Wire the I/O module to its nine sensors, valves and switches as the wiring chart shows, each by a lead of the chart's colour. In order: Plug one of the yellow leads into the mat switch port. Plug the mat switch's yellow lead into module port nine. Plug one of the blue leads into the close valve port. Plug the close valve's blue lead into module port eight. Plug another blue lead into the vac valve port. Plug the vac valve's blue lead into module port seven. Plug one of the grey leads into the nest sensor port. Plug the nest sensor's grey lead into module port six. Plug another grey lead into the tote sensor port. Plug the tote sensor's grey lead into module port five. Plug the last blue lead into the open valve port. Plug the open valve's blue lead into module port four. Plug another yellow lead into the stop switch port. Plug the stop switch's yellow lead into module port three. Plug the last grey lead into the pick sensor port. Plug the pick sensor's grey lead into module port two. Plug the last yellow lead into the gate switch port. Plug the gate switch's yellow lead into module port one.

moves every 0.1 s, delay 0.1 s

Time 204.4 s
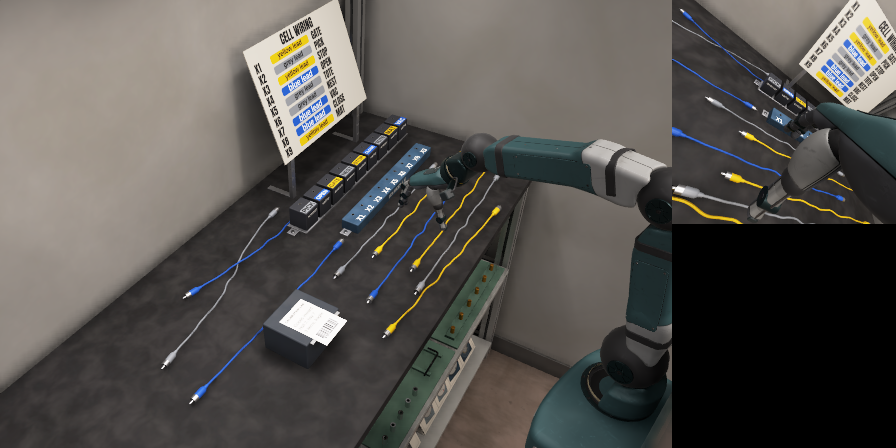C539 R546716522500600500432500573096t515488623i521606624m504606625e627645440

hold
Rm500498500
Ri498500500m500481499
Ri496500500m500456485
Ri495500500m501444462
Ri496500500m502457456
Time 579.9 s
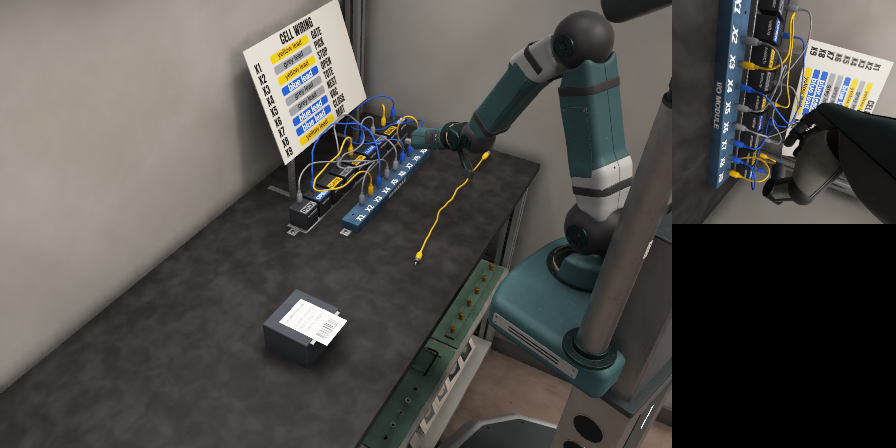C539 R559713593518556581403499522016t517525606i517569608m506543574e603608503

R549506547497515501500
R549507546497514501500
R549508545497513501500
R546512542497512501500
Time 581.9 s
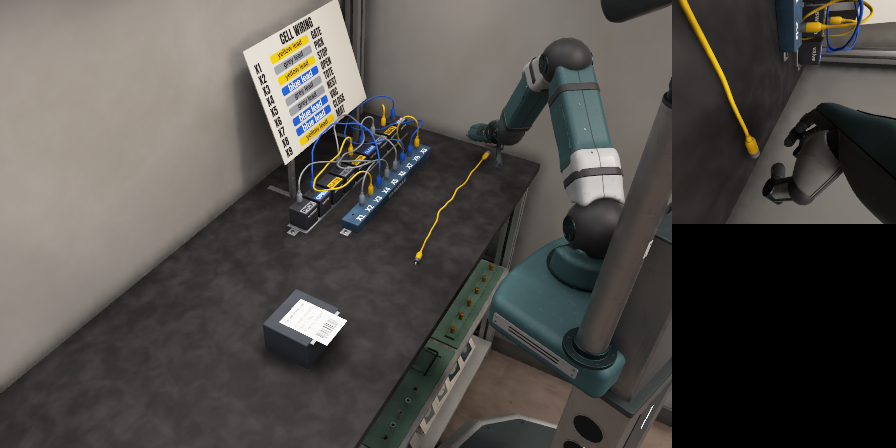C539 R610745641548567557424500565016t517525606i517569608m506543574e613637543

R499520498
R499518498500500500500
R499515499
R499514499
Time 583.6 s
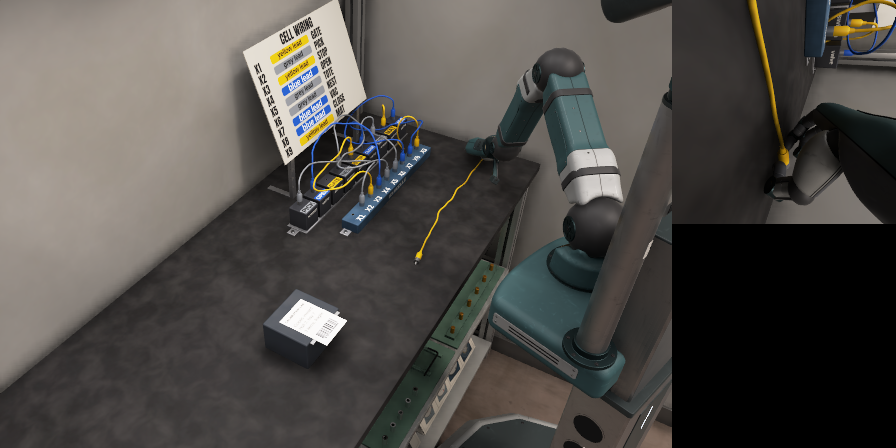C539 R609756641548567557424499565011t517526606i518561608m506543574e612644547

Ri501495500
Ri500495500
Ri500495500
Ri500495500
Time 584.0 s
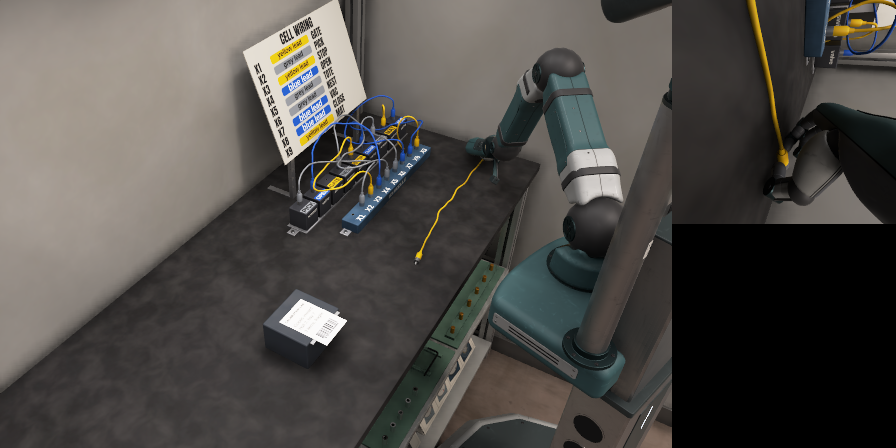C539 R609756641548567557424499565009t517526606i518557608m506543574e612644547

Ri501495500
Ri501495500
Rt500502500i500498499
Rt501510497i502492495m500500498
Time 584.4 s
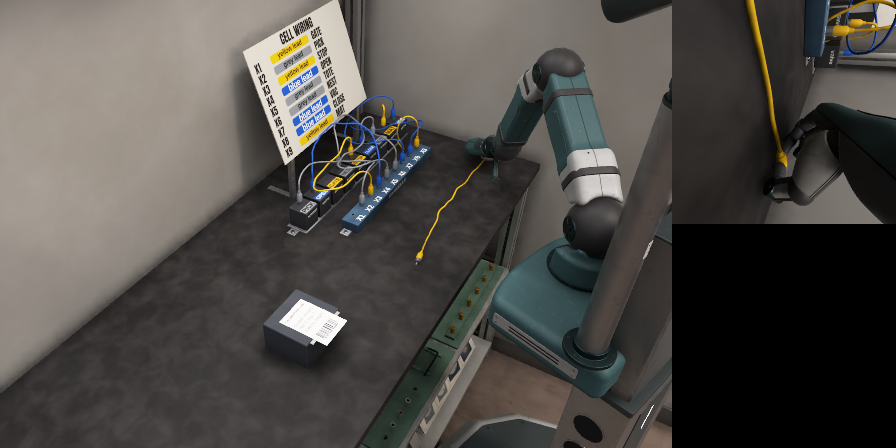C539 R610756641548567557424499565007t517526606i519554608m506543574e612643547

Rt502517494i503487491m500500497
R501498499t502517493i503485490
R500493499t501516492i502483489m501500497
R500482501t501514492m501500497
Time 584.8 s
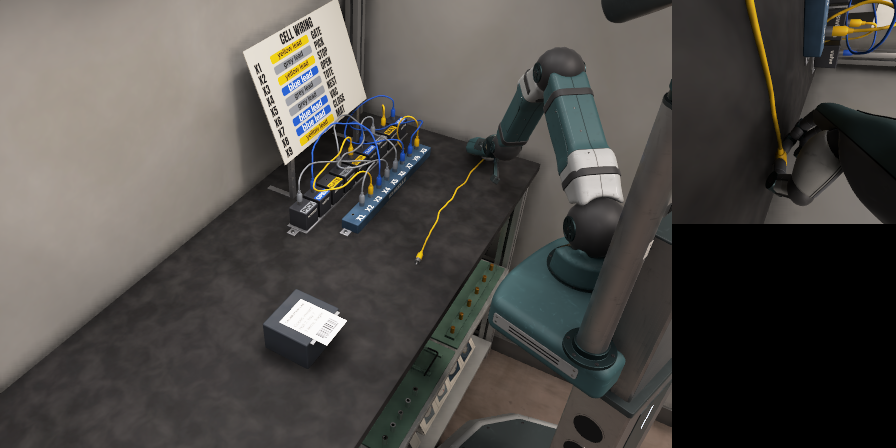C539 R610755640548567557424500565003t518531607i519555609m506543571e613642546

R500471500t500509494i503485491m500500497
R501473500t499505496i502488493m500500497
R501487500m500500497
Rm500500497
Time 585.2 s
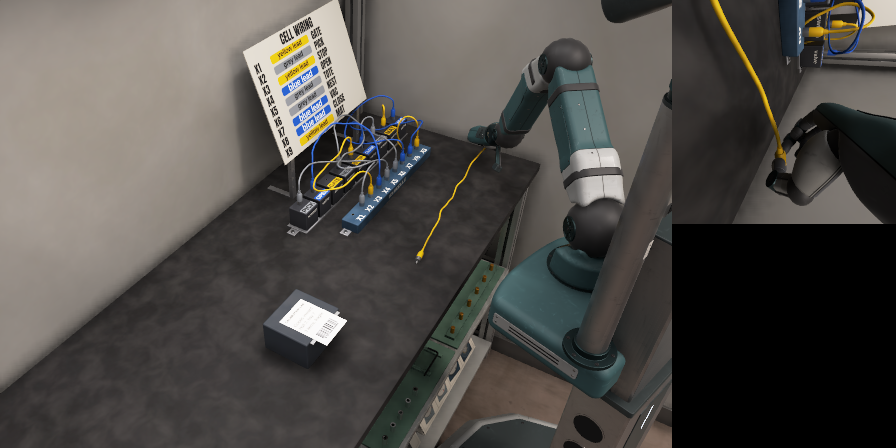C539 R610745640548567557424500565002t518532608i520555610m507543567e613636542

R500500500m500500497
hold
hold
Rm500501499
hold
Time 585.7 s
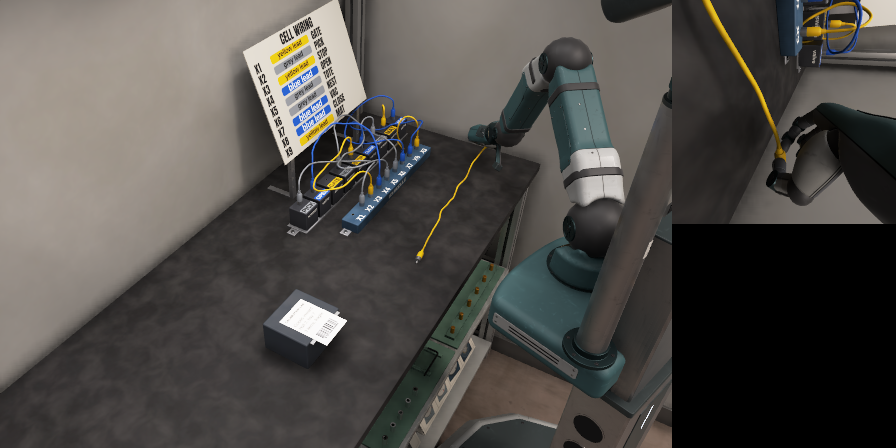C539 R610745640548567557424500565002t518532608i521555610m507543564e613636542

hold
R499496498
R494476490500499500500
R489454481500498500500
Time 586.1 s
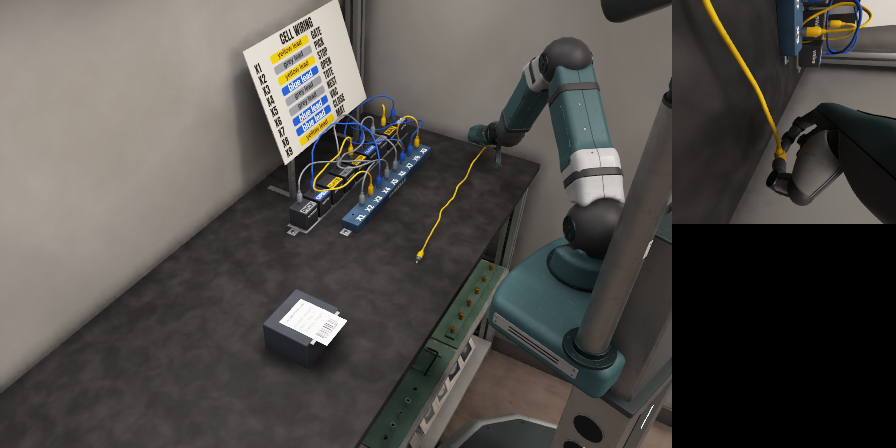C539 R609744640548567557424500564003t518532608i521555610m506544563e613633540

R488444476499499502500t500505495i501488491m500501499
R489446475497501505500t500507494i501486490
R492450477496504508500t500509493i502484489
R494454477494507512500t500511492i504483488
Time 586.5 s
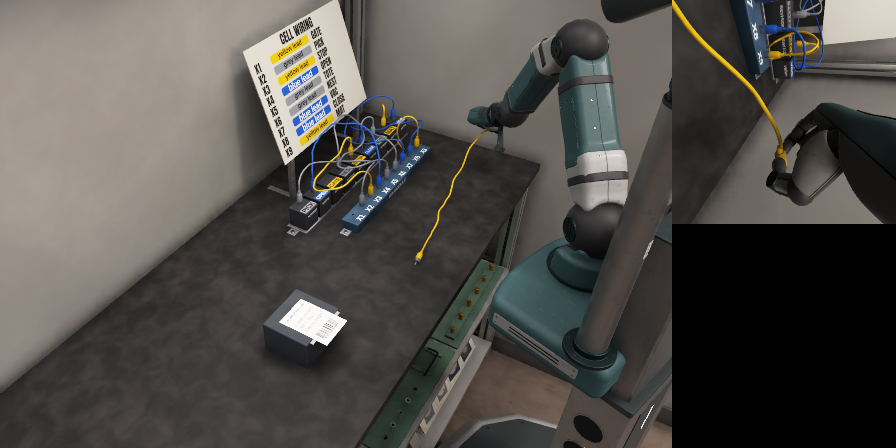C539 R604721630544570555423497564003t519532608i518556609m506545563e613616522

R496457477493510515500t500513491i504481486
R497459477492512516500t500514490i504480485
R498460478492513516500
R498461478492513516500i504480485
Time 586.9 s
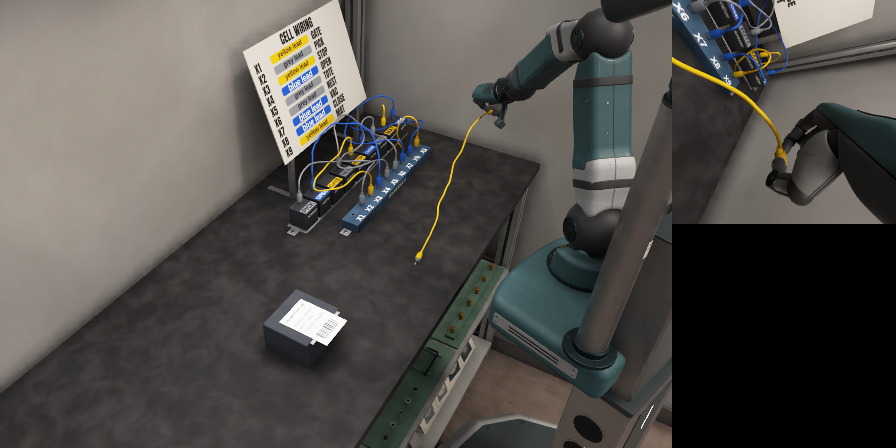C539 R603706621537582544434490574003t519532608i519555609m506545563e614609509

R498461477492514516500
R498461477492514516500
R498461477492515516500
R498462478492515515500
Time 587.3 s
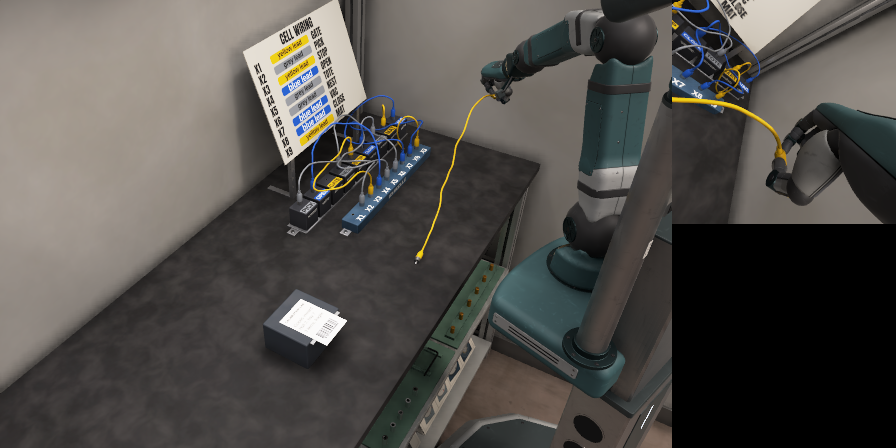C539 R601687609521594526455485588003t519532608i519555609m506545563e617603491

R498462478492515515500
R498461478492515515500
R498462477492516514500
R498462477492516514500
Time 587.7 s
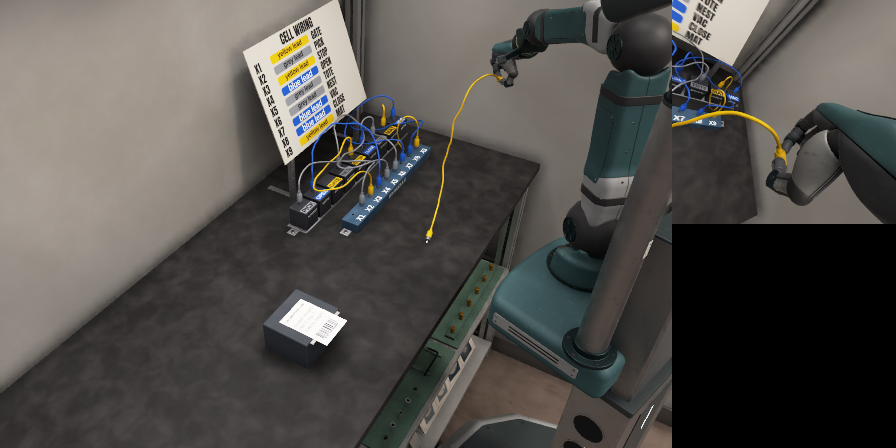C539 R599671599504599512479489597003t519532608i519555609m506545563e619601478

R498462477492516513500
R498462477492516513500
R498463477492517513500
R498463477493517513500
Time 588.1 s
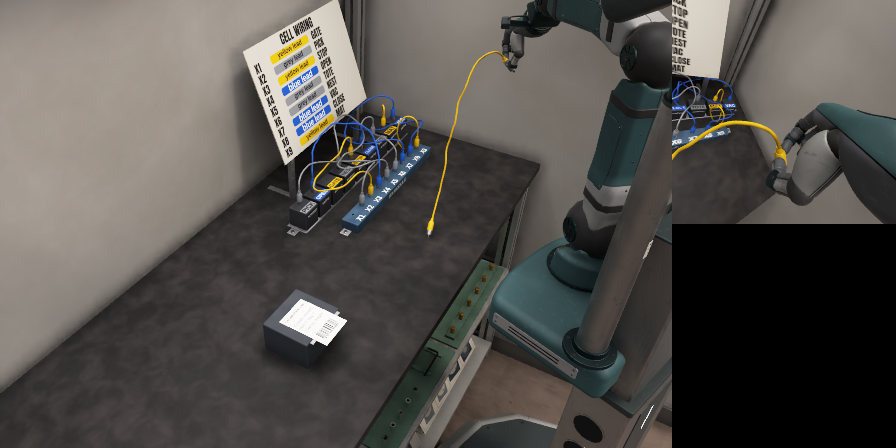C539 R598657589488599503501497600003t519532608i519555609m506545563e620601471

R498462477493517512500
R497465478493515511500
R498478486495509507500
hold
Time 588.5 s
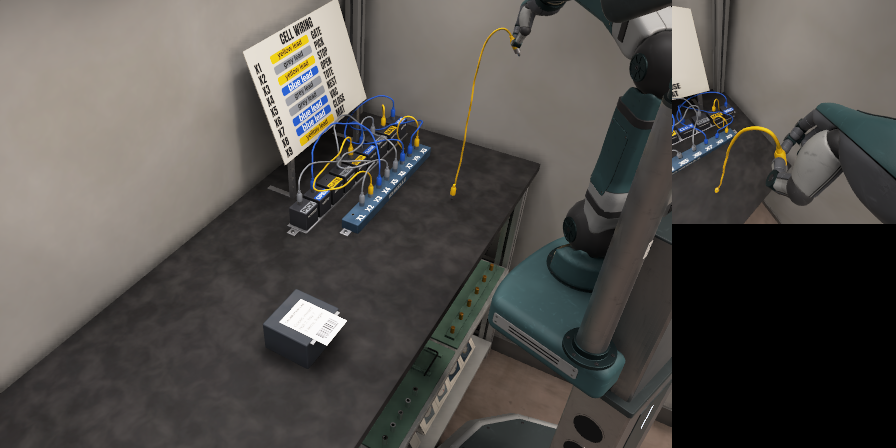C539 R597641578470595499527510596003t519532608i519555609m506545563e621601464

Rt499512491i504482487
R499500501499500500500t498508493i503485490m500500499
Rt497504496i502488493
Ri503488492
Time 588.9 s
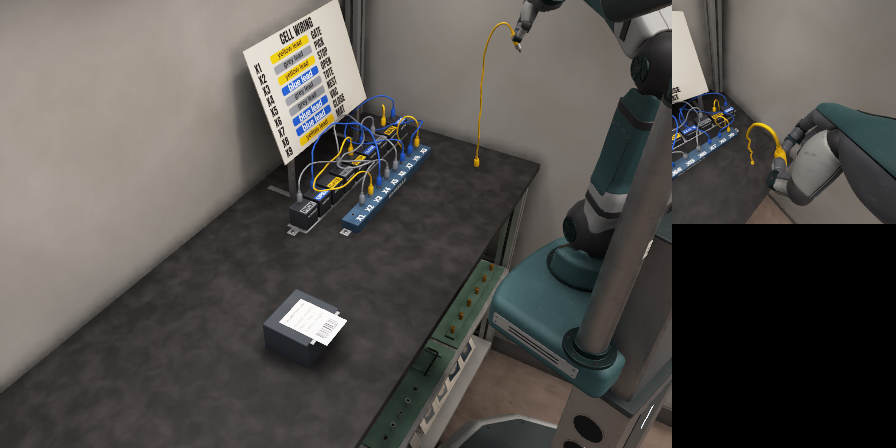C539 R597640578469595497528512595003t518532608i518556609m506545562e621601464

R500500500
Rm500500501
hold
hold
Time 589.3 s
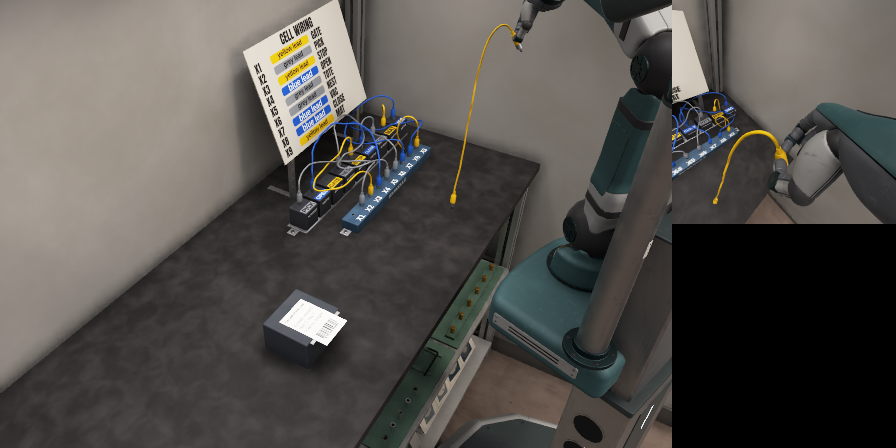C539 R597640578469595497528512595003t517532608i518556610m507545562e621601464

hold
hold
hold
hold
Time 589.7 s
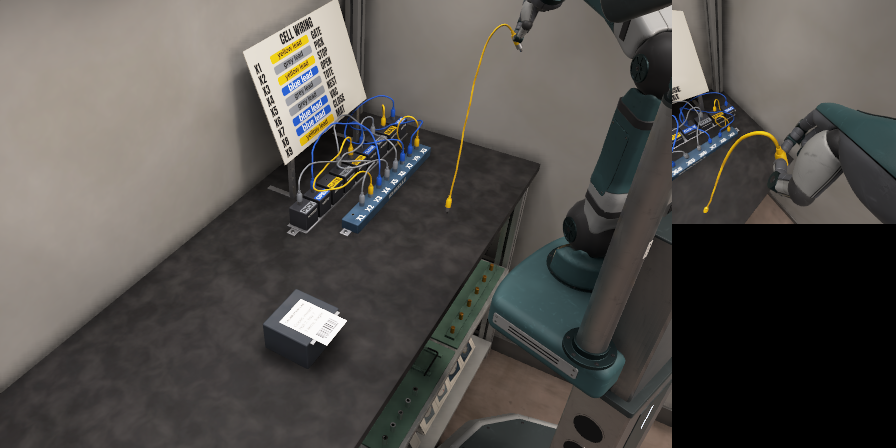C539 R597640578469595497528512595003t517532608i518556610m506545563e621601464

hold
hold
hold
R500499500
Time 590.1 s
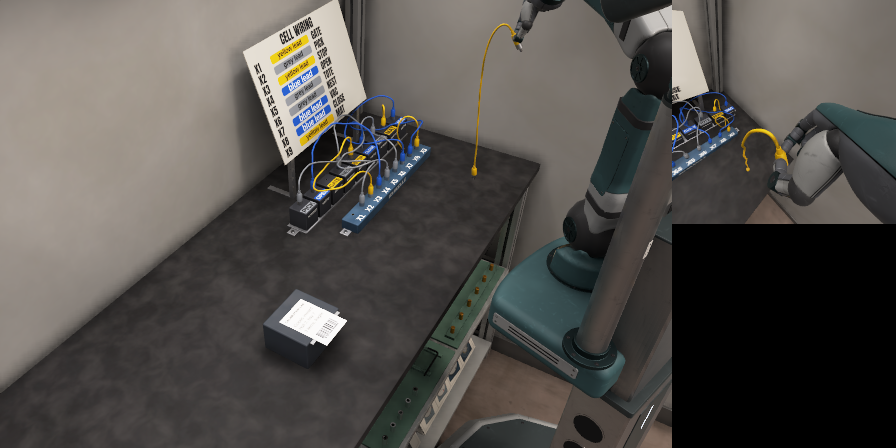C539 R597640578469595497528512595003t517532608i518556610m506545563e621601464

R500494499
R500490497499500500500
R500492495498500500500
R501497493497500499500
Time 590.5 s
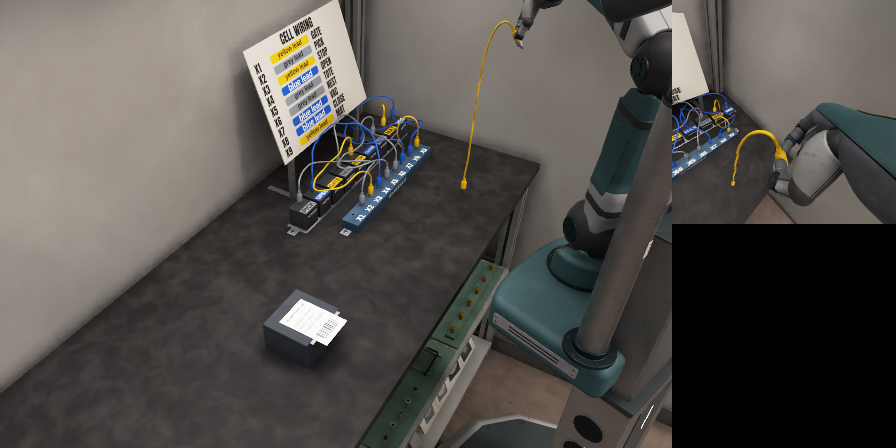C539 R597638577469595497528512595003t517532608i518556610m506545563e621601464

R501499491495500499500
R501500490494500499500
R501500490495500499500
R501500490495500499500
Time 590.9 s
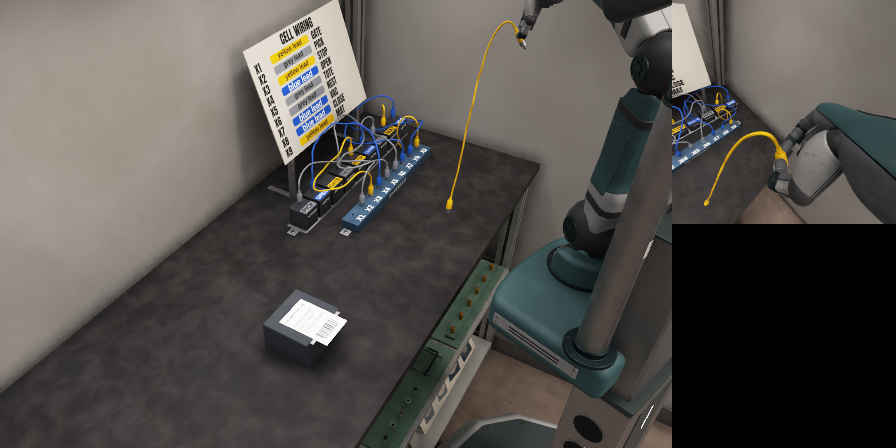C539 R597637573470595490528519594003t517532608i518556610m506545563e621601464

R501500489494500499500
R501500489494500499500
R501500490495500499500
R501500490495500499500
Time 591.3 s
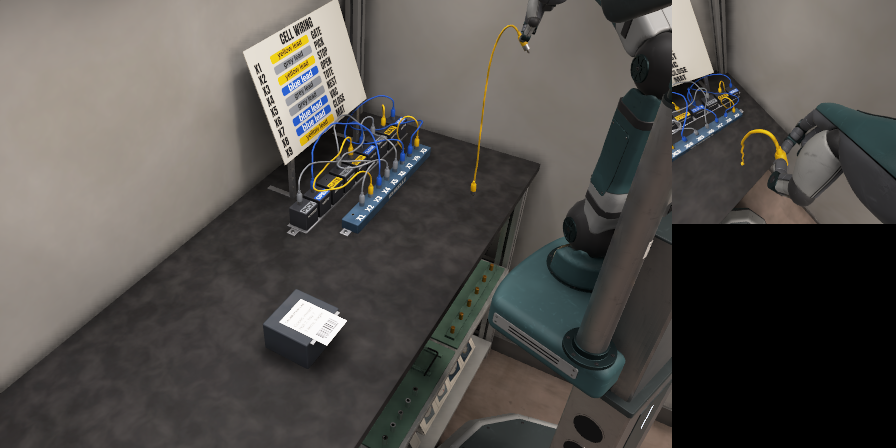C539 R598637568471594482528526592003t517532608i518556610m506545563e621601464

R501500490495500499500
R501500490495500499500
R501500492495500499500
R501500494
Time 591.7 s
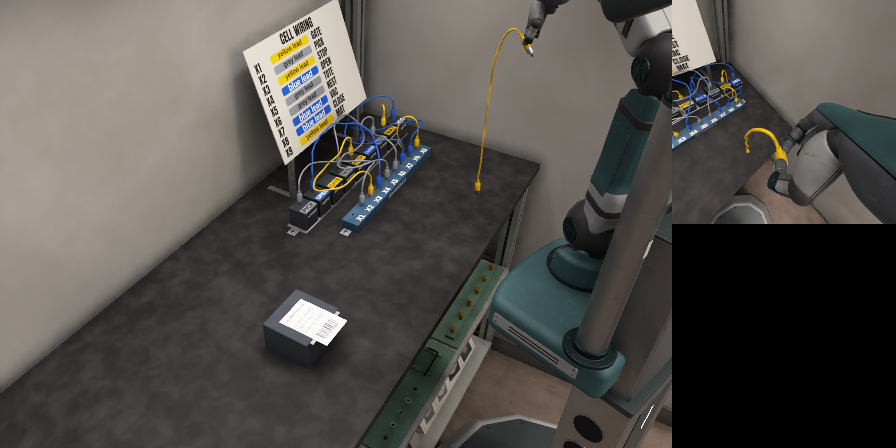C539 R599637564472593476529532590003t517532608i518556610m506545563e621601464

R500500497498500500500
R497502499499499500500
R479516503502496501500
R460532507506493503500
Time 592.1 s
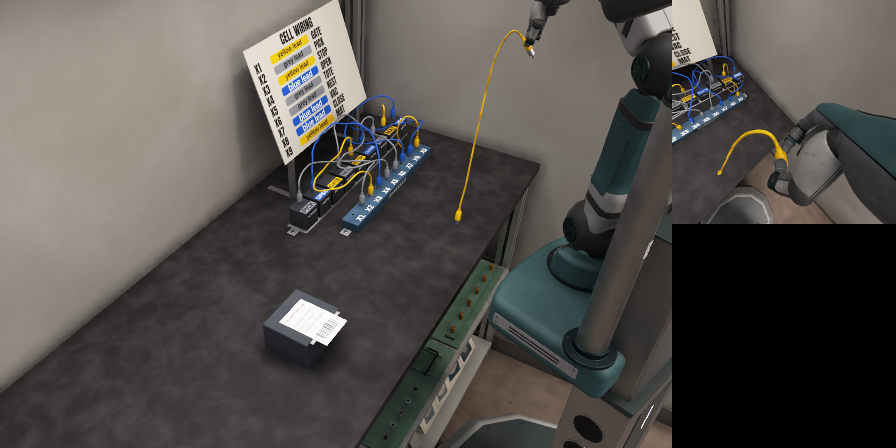C539 R597638563473592474527534590003t517532607i518556610m506545563e621601464

R450539508507492504500i503486491
R448539507507492505500t500507495i503485489
R447539508507493506500t500508494i504483488
R447540508507494507500t500510493i504482487
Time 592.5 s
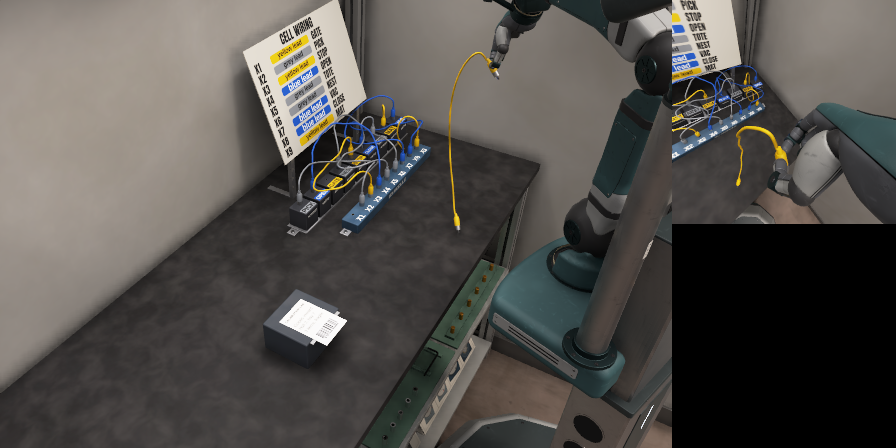C539 R580652566471593478516528595003t517532608i519555610m506545563e622601465

R446540509507495507500t501512492i504481485
R447539510507496508500t501514491i505479484
R448539512507497509500
R448539513507498510500
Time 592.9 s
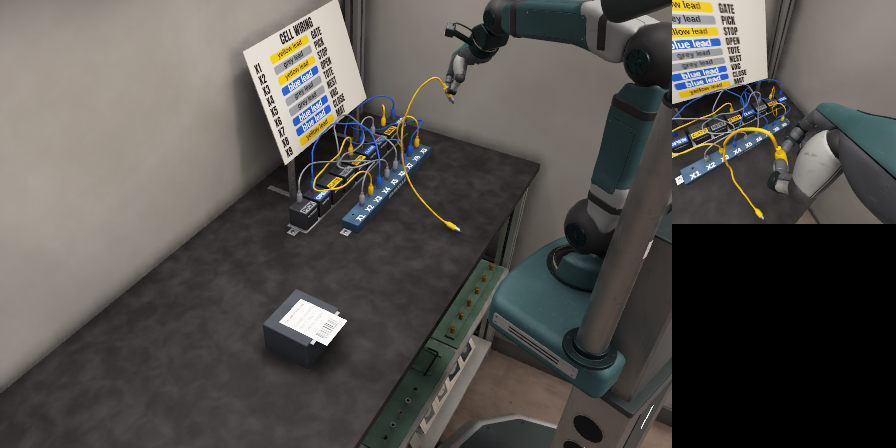C539 R555671571463592485506518598003t517532608i519555609m506545563e618601476

R448539513506498510500i505480485
R448539513506499510500
R449539514506499511500
R449539514506500511500
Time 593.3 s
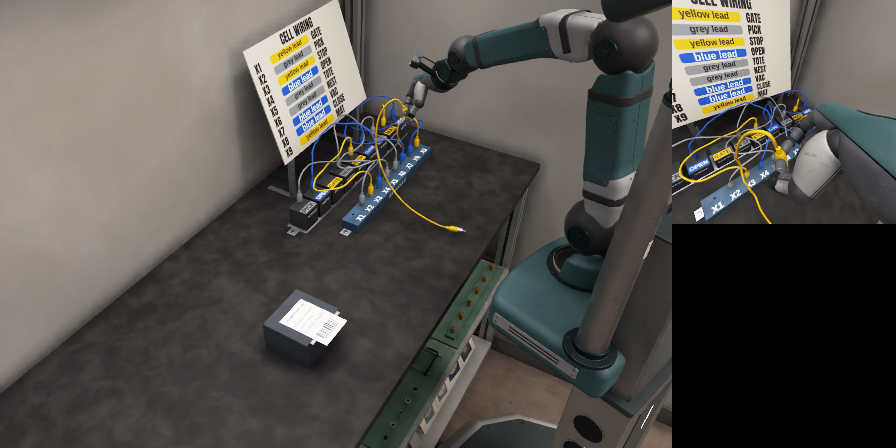C539 R533688577451587491501511599003t517532608i518555610m506545563e607603490

R450539514505500512500
R450539515505500512500
R451539514504500511500
R454539514504500511500
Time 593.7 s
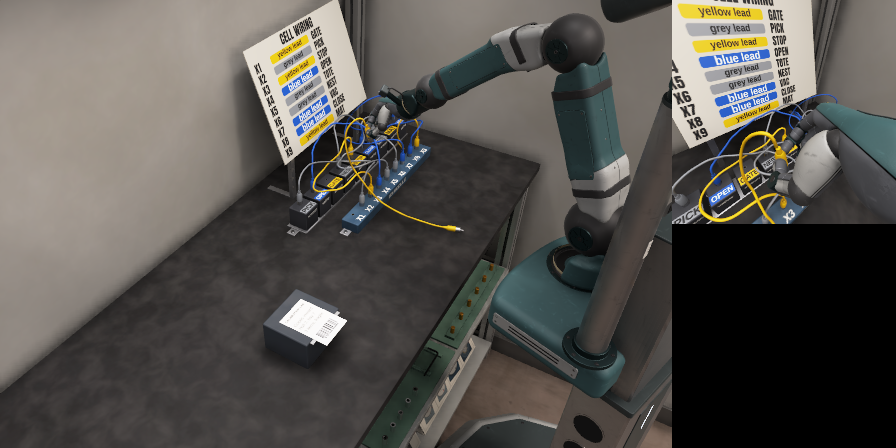C539 R512704583439579496499504600003t517532608i518555610m506545563e591612505

R460537513503500510500
R467535511502500508500
R476531510502500506500
R483529508
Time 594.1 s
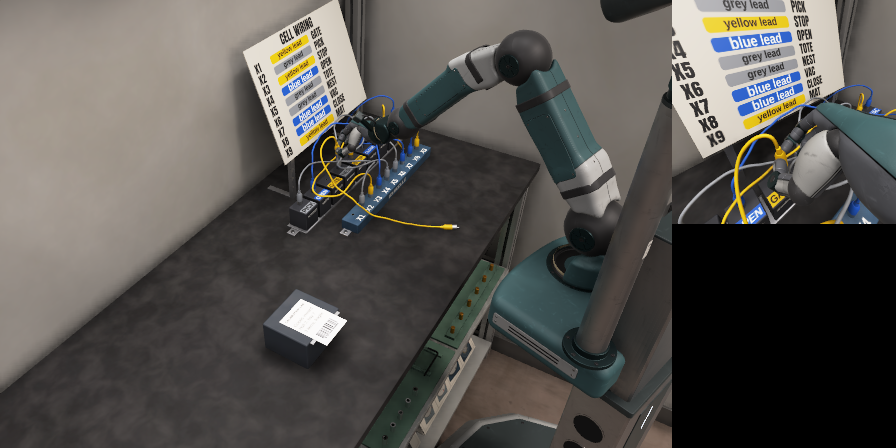C539 R495719588430571498498501600003t517532608i518555610m506545563e578624516

R488528507
R491526506500500501500t500512492i504481486
R496516504t500508494i504485489m500500499
R500506501t502508495i503487493
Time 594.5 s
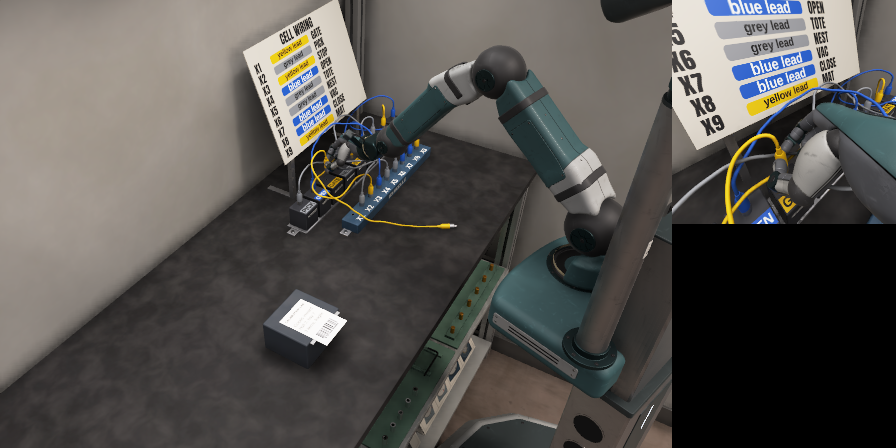C539 R490730591428570498498501600003t517532608i519555610m506545563e573632520

hold
hold
Ri503487492m500500501
R500500501
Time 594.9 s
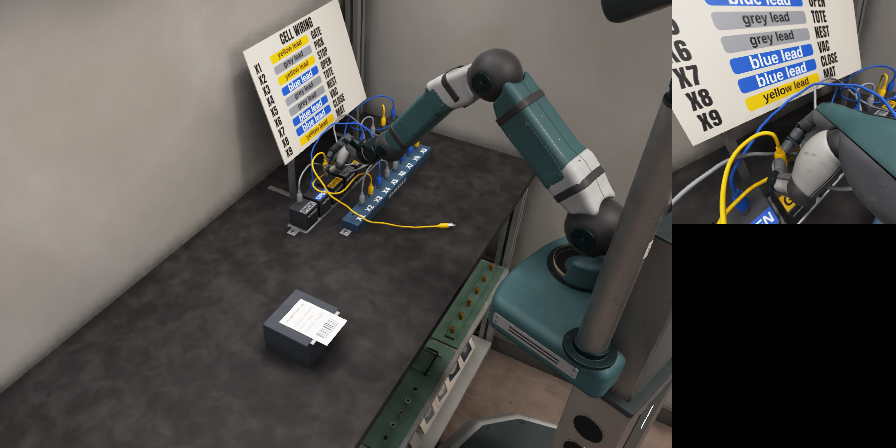C539 R490731591428570498498500600004t518532608i518555610m507545562e573632520

R499499502503497496500
R498498503505495493500
R498498503503496495500
hold
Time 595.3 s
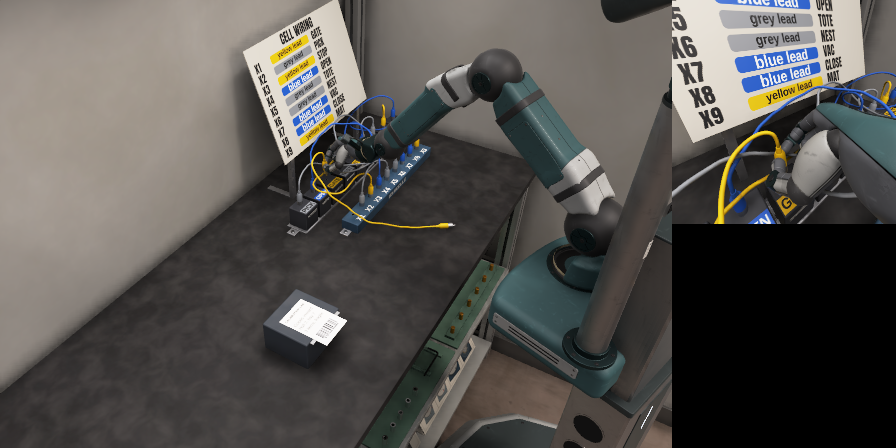C539 R490730592433574498493496600004t518532608i518555610m507545563e573632520

hold
hold
hold
R500506500
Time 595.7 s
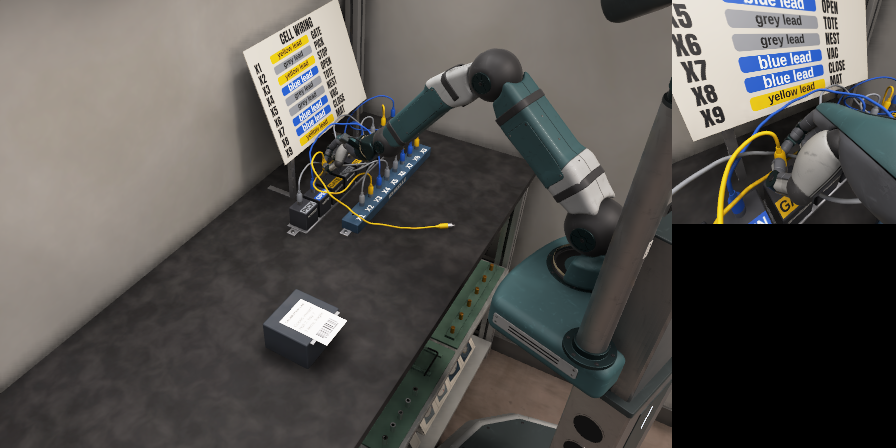C539 R490730592433574498493496600004t518532608i518555610m507545563e573632521

R500511500
R500511500
R501508500
R503505500
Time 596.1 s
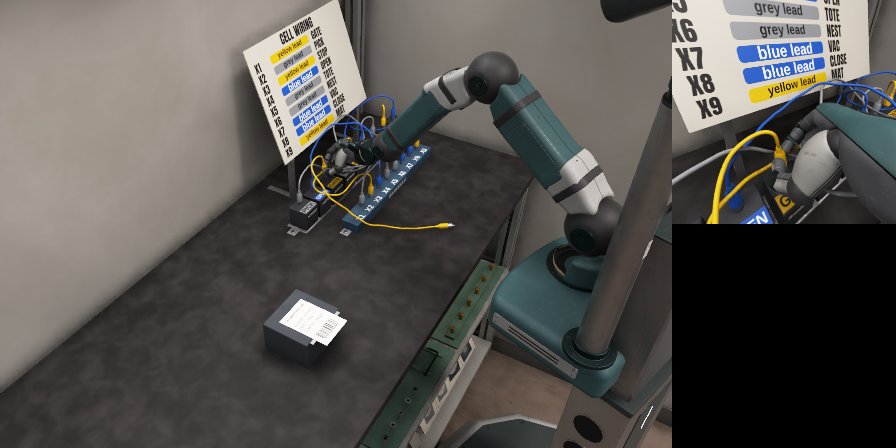C539 R490734592433574498493496600004t518532608i518555610m507545563e572634522

R504504500t500510494i503486492
Rt500512492i503485490
Rt500514491i504483489
Rt500515490i504482487
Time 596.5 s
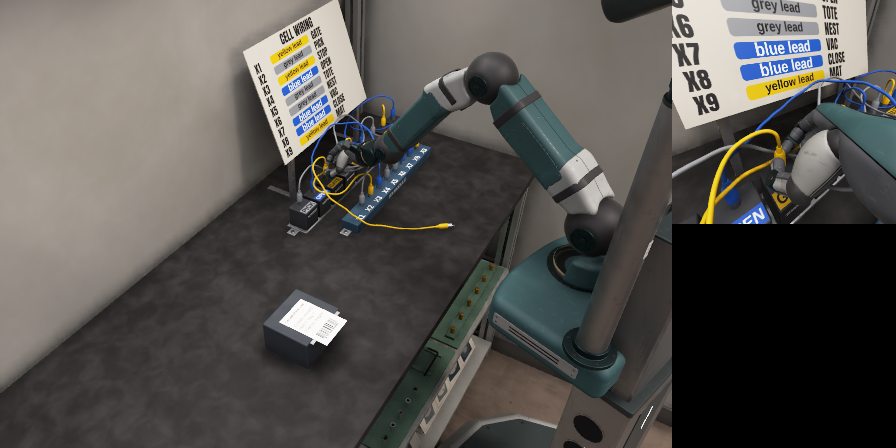C539 R490735592433574498493496600003t519532608i519555610m507545563e572634522

Rt500517489i504480486
Rt501519488i505479485
R502502499500500500500
hold
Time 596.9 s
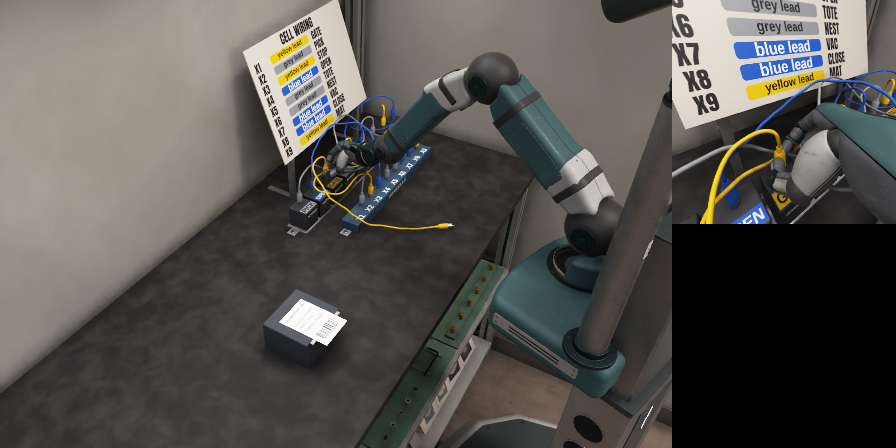C539 R491735592433574499493496600003t519532608i518555610m507545563e572634522

R502506499
R501511499
R501514499
R501516499
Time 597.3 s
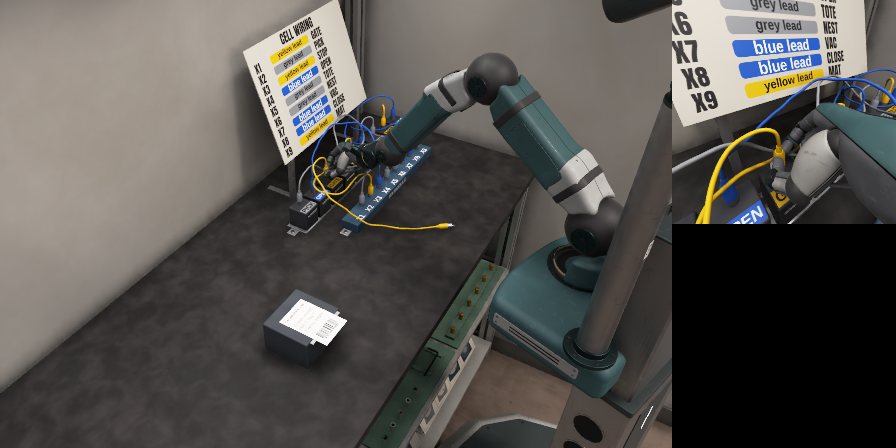C539 R491736592432574499493495600003t521532608i518555610m507545563e571635523

hold
hold
R500504500
R500499499
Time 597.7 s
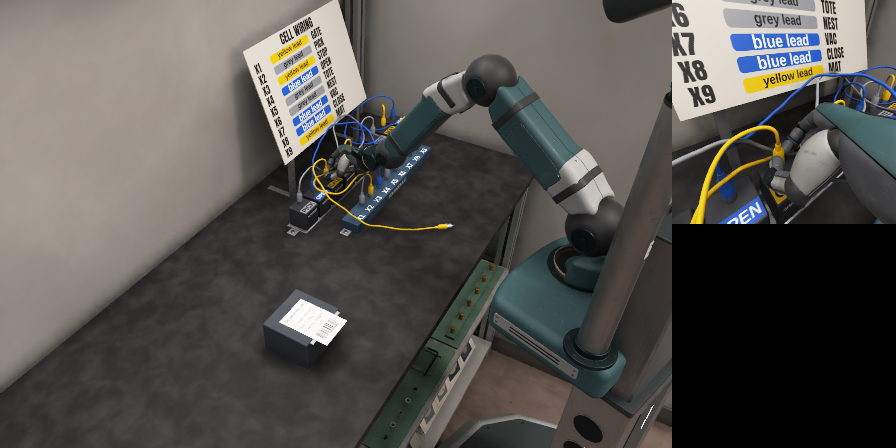C539 R491737592433574499493495600003t522532608i518555610m507545563e571636523

R500498499
hold
Rt498515490i504482487
Ri504481487
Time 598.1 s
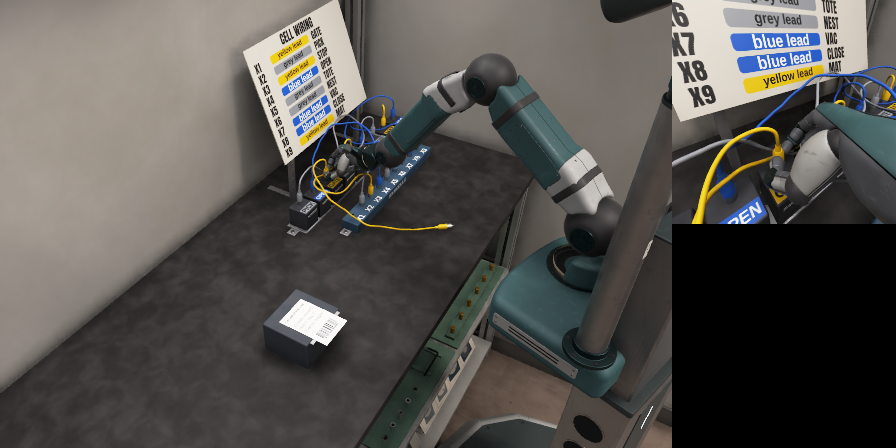C539 R491737592433574499493496600003t521532608i518555610m507545563e571635523

Rt498517489i504480485
Rt499518490i505480485
Rt498513492i503487490m500499502
Rt497502496i500503496m500498507
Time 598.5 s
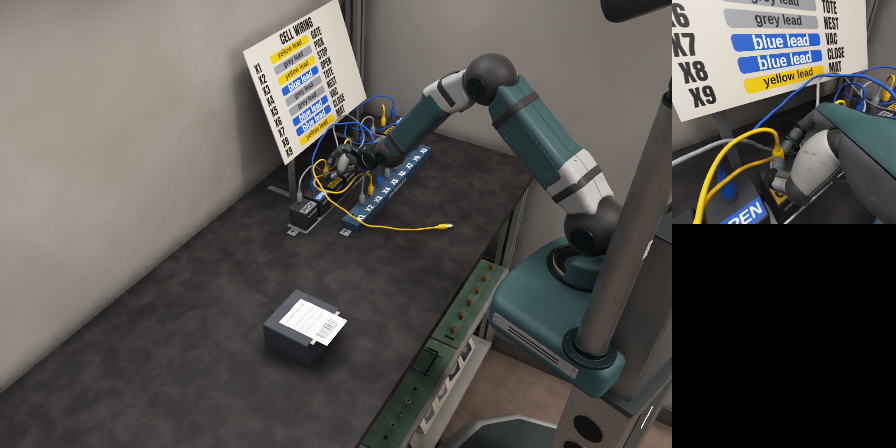C539 R491737592433574499493496600003t521532608i518555610m507545563e571635522

Rt497494498i499514498m500499507
Rt497494498i499515498m500500506
Rt498491501i498514499m500500504
Rt499496501i499509499m499501508
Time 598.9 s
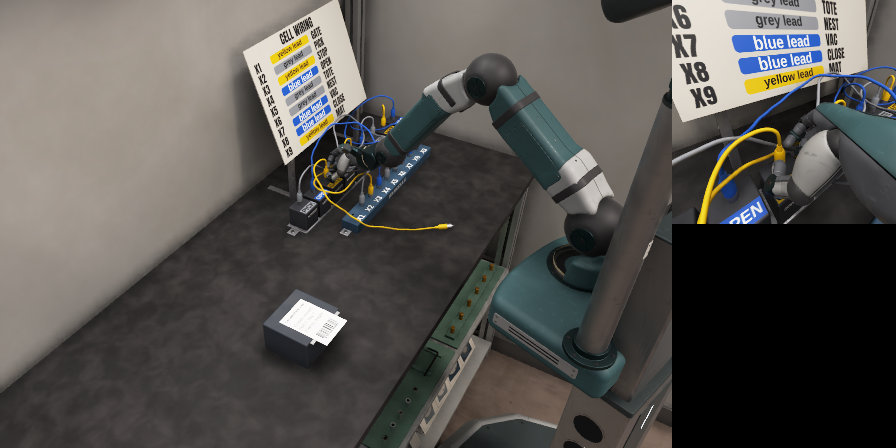C539 R491737591433574499493496600013t518527606i518567608m507544570e571635522

Rm499501508
R501498501
R506488501500501500500i499500501
R513476500500502500500
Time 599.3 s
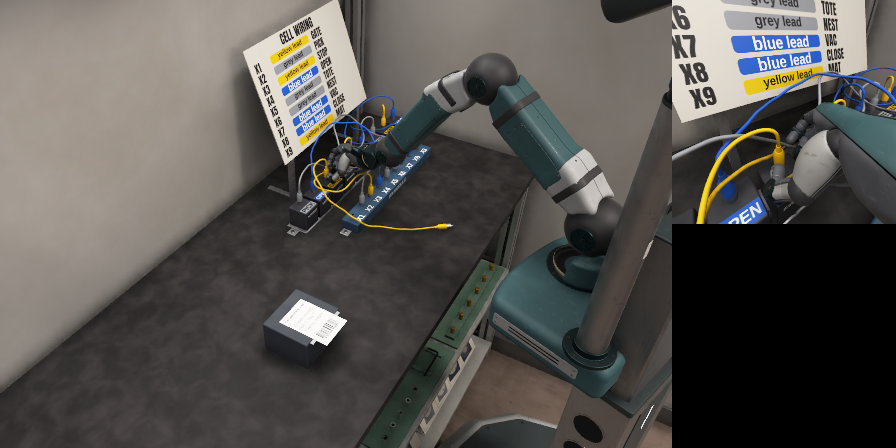C539 R492736592433574499493496600019t517524607i517574607m506544577e572635522

R523465500500503500500i500498501m501501500
R530459499500503499500i500497500m501500499
R534458497501500493500m500500498
R535459495501495486500i500497500m500499497
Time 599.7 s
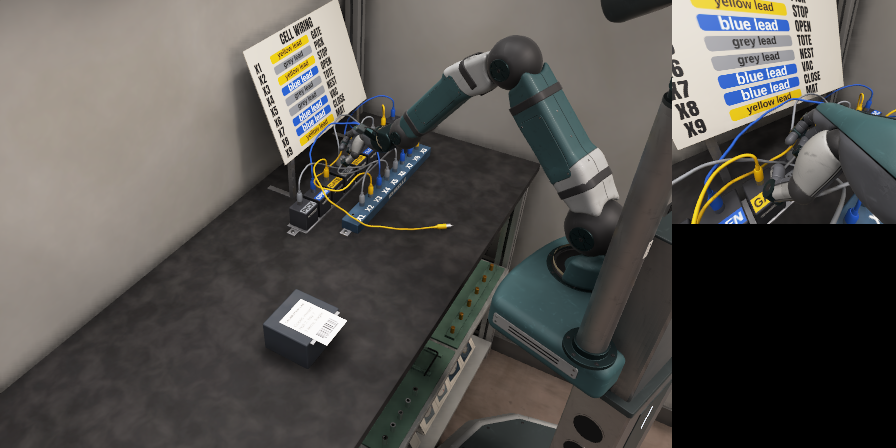C539 R504719591436577501496495600018t517524607i517571608m506544577e583621515

R528469493502490480500
R518480492502484476500
R511490492501481475500
R510493491500480476500
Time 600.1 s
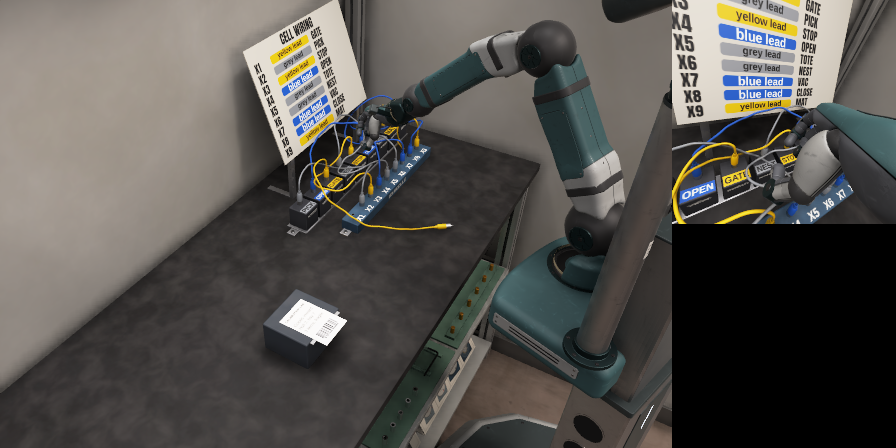C539 R514710588464593494474496597017t517524607i517569608m506543575e590614508

R510496490500479477500
R509498491499478478500
R509502491499477479500
R509504490498476480500
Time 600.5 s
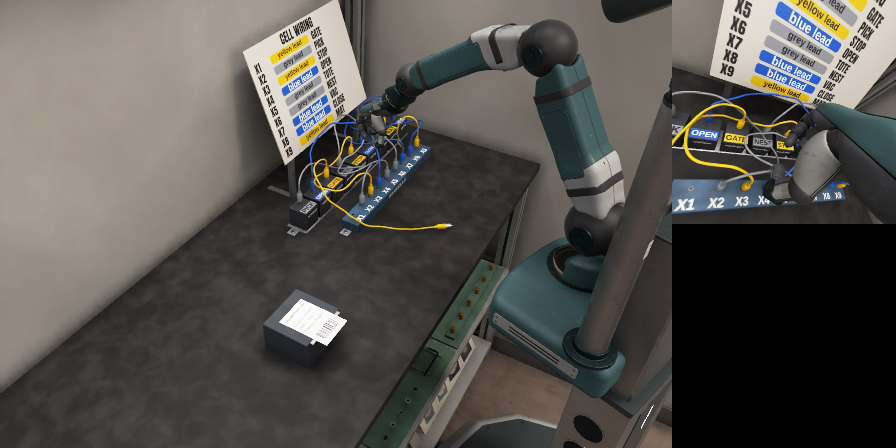C539 R520710584499599487445510583017t517524607i517569608m506543575e590614508

R509504490497476481500
R509504490496475482500
R510504490496474483500
R510505490495474485500
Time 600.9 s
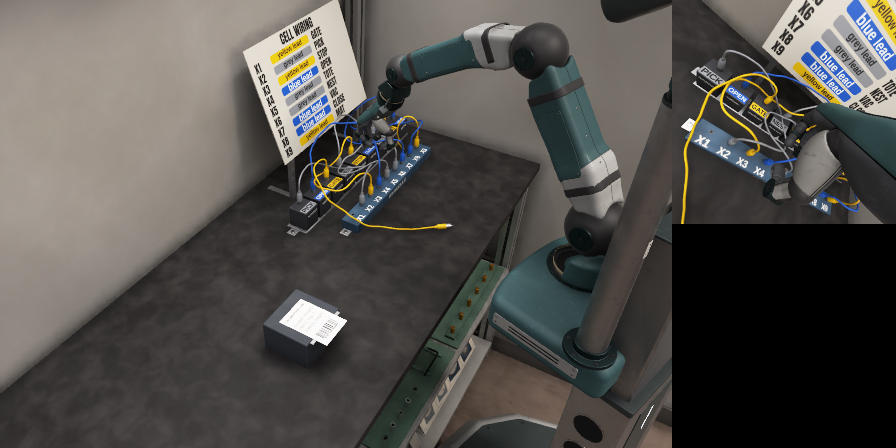C539 R525711580527596488426528561017t517524607i517569608m506543575e588616510

R511505489494474486500
R511505489493474486500
R511504490493473487500
R511505489492473488500
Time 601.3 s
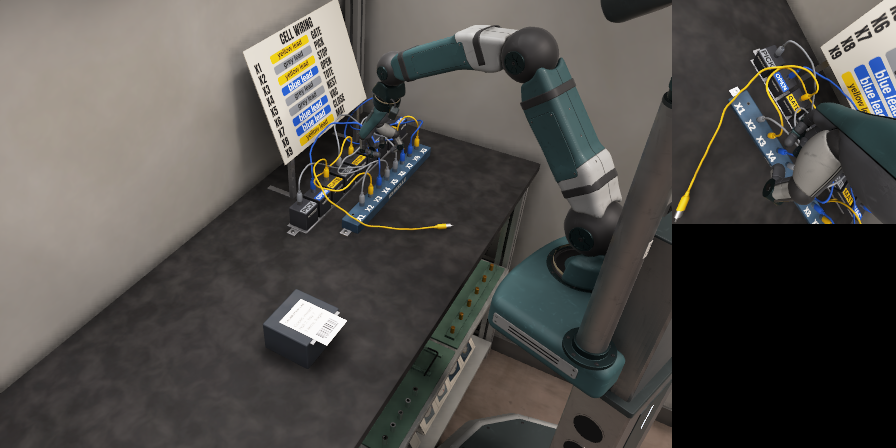C539 R531713575551586497417551521017t517524607i517569608m506543575e584619513

R512505489491473489500
R512505489490473490500
R512505489489473491500
R512504489488473492500
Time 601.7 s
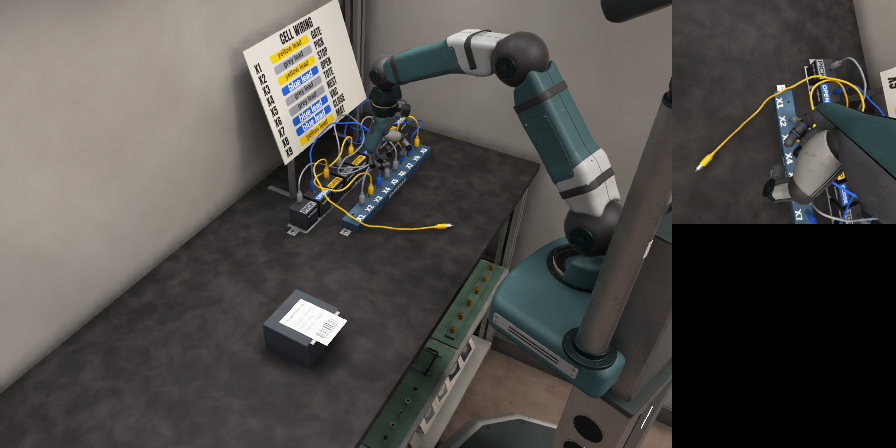C539 R537715571562578509425563480017t517524607i517569608m506543575e581622515

R513504489487473493500
R513504489486473494500
R514504489485474495500
R514505489484474496500
